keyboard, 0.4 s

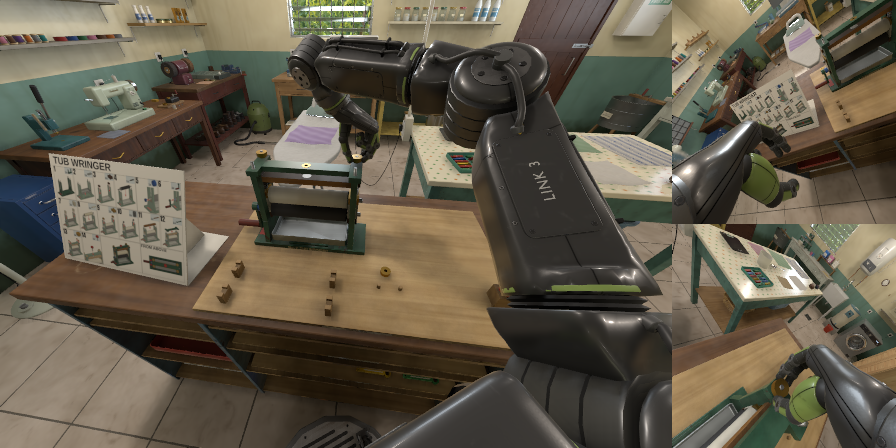R 51 250 530, 0 100 -1, 95 0 30, 19, tips 13 31 124, 24 66 125, 6 64 124, -10 42 56, -22 42 51. L -433 189 92, 1 100 0, 14 0 -99, 40, tips 14 -20 124, 24 -74 126, 7 -75 125, -10 -40 66, -22 -40 59. Base. Head -23 42. Camera 528, 0 67 74, 100 0 0

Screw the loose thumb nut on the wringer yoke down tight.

R> d1 w1 e1 z9 thumb -3 -12 2 index 0 9 1 middle 0 7 1 ring 1 0 0 L> d1 w1
